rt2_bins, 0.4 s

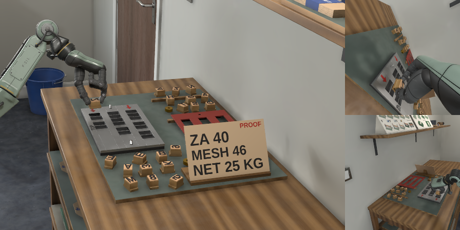R 454 -38 87, -6 -50 -86, 98 -20 5, 13, tips 20 34 148, 21 77 150, 8 54 75, -13 52 68. Base. Camera -223 -1646 819, 47 78 -41, 87 -50 5

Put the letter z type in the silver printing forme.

0 128 129 127 128 128 127 255 128 125 130 128 131 129 128 128 128 128 128 128 128 128 128
